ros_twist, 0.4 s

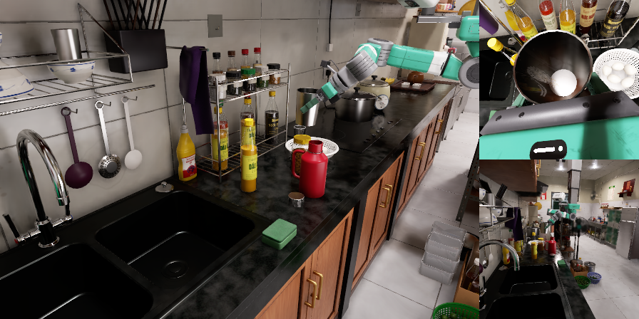R 521 371 1124, 73 -2 -68, -2 -100 0, 82. Base. Camera 201 1498 1416, 43 -81 -40, -88 -47 -1

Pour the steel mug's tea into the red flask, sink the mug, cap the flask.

twist: {linear: {x: 0.000, y: 0.000, z: 0.000}, angular: {x: 0.00, y: 0.00, z: 0.00}}
gripper: {position: 0.073}
cmd_vel: {linear: {x: 0.010, y: 0.046}, angular: {z: 0.000}}
